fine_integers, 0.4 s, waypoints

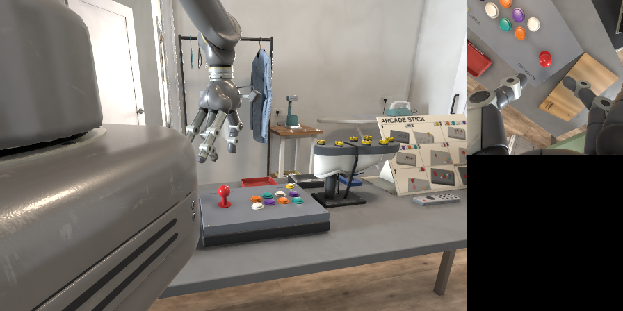R 564 79 225, 0 0 -100, -98 18 0, 59, tips 0 -42 176, 30 125 157, 0 40 178, -30 125 157. Base. Camera 10 -178 377, 89 37 -27, 38 -93 -2
56415,7924,22490,-20094,24140,-55,5858,0,-4193,17614,3034,12470,15695,0,3995,17820,-3034,12457,15691,0,0,0

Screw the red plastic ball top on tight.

done
